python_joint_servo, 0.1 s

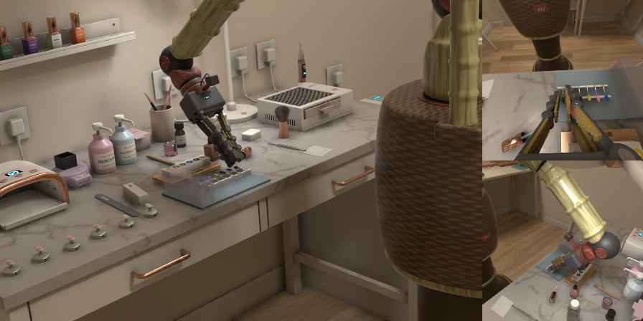R joints 5 57 35 40 6 89 7, 593 -15 50, -66 16 -74, 24 97 0, 10. Torso joints 263. Camera -447 1439 676, 54 -77 -34, -83 -55 -7
arm.servo_j([0.080, 1.003, 0.618, 0.699, 0.108, 1.549, 0.114])
arm.gripper.move(0.010)
torso.move(0.263)

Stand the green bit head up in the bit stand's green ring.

arm.servo_j([0.081, 0.998, 0.632, 0.685, 0.108, 1.553, 0.115])
